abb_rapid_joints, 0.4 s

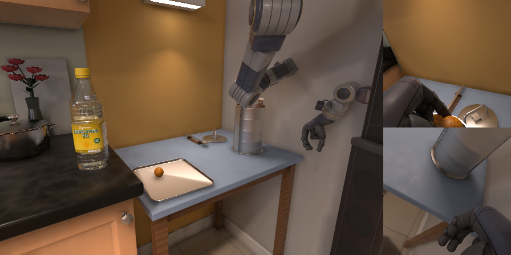R joints -24 -31 -6 125 -10 -67 15, 258 -106 107, -16 -5 -99, 95 26 -17, 25, tips 15 26 124, 23 67 125, 6 67 125, -10 40 66, -21 39 59. L joints -12 48 -48 70 -22 -108 118, 584 33 257, 48 3 -88, -33 -92 -21, 18, tips 15 -23 124, 15 -68 126, 7 -44 67, -10 -42 59, -22 -40 54. Torso joints 697. Base. Camera -450 499 403, 95 -16 -26, -17 -99 0
T_ROB_R: MoveAbsJ [-24.0,-31.0,-5.9,124.8,-10.1,-67.4,14.6], vmax, fine, tool0;
T_ROB_R: g_MoveTo 25.4;
T_ROB_R: Set_thumb [15.1,26.4,124.2];
T_ROB_R: Set_index [23.5,66.5,125.2];
T_ROB_R: Set_middle [5.8,67.1,125.2];
T_ROB_R: Set_ring [-10.3,40.4,66.0];
T_ROB_R: Set_little [-21.3,38.7,59.3];
T_ROB_L: MoveAbsJ [-12.1,47.7,-48.4,69.7,-22.4,-108.1,118.1], vmax, fine, tool0;
T_ROB_L: g_MoveTo 17.8;
T_ROB_L: Set_thumb [15.0,-22.9,124.2];
T_ROB_L: Set_index [15.2,-67.6,125.6];
T_ROB_L: Set_middle [6.5,-43.8,66.9];
T_ROB_L: Set_ring [-10.3,-41.7,59.4];
T_ROB_L: Set_little [-21.7,-40.3,53.8];
Set_torso [696.9];
Set_base [0.0,0.0,0.0];

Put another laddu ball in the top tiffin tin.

T_ROB_R: g_MoveTo 25.3;
T_ROB_R: Set_thumb [15.1,26.2,123.9];
T_ROB_R: Set_index [23.5,67.2,125.9];
T_ROB_R: Set_middle [5.7,67.6,125.3];
T_ROB_R: Set_ring [-10.4,40.5,65.4];
T_ROB_R: Set_little [-20.9,38.7,59.3];
T_ROB_L: MoveAbsJ [-12.0,47.1,-48.5,69.3,-22.6,-107.4,118.5], vmax, fine, tool0;
T_ROB_L: g_MoveTo 3.3;
T_ROB_L: Set_thumb [15.1,-28.0,123.3];
T_ROB_L: Set_index [16.1,-61.9,124.2];
T_ROB_L: Set_middle [6.5,-43.8,67.3];
T_ROB_L: Set_ring [-10.3,-41.7,60.4];
T_ROB_L: Set_little [-20.7,-40.3,54.8];
